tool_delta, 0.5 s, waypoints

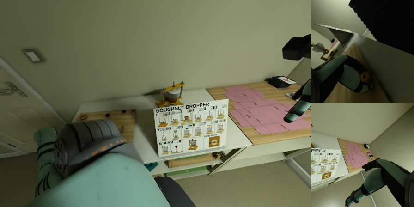R 300 173 160, 0 100 0, 79 0 61, 81, tips 13 -10 103, 18 89 104, 3 90 105. L -462 628 264, 0 100 0, -99 0 -10, 39, tips 13 -14 104, 18 -65 105, 3 -65 105. Base. Head 52 41. Camera 655, -3 69 73, 100 4 0

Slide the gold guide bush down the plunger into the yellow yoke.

R500500500500500500500 L499500501500500500487t500494500i500506500m500506500 B500500500
